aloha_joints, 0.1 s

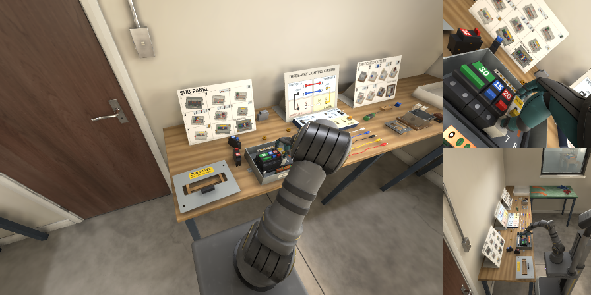R joints 49 29 -4 102 55 39 -94, 417 -310 80, 0 1 -100, 100 2 0, 47, tips 13 10 105, 18 65 105, 3 75 106. Torso joints 560. Base. Camera 15 132 681, 64 -22 -74, -32 -95 0
[0.862, 0.498, -0.064, 1.784, 0.958, 0.684, -1.638, 0.59, 0.013, 0.010, 0.105, 0.018, 0.065, 0.105, 0.003, 0.075, 0.106, 0.560, 0.000, 0.000, 0.000]

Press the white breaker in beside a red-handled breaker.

[0.868, 0.511, -0.057, 1.788, 0.971, 0.673, -1.658, 0.40, 0.014, 0.040, 0.098, 0.017, 0.052, 0.103, 0.004, 0.056, 0.102, 0.560, 0.000, 0.000, 0.000]
